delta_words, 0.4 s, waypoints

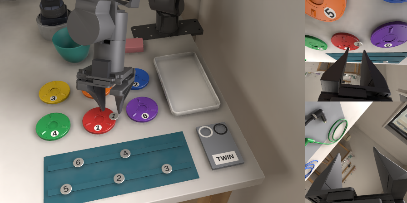R -486 410 314, 63 39 -67, 70 -65 28, 75. L -82 489 424, -10 86 -49, 98 0 -20, 32. Camera 523, 0 74 67, 100 -1 0

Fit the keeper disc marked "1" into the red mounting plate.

L down 12 near 2 tipaway 1 ccw 4
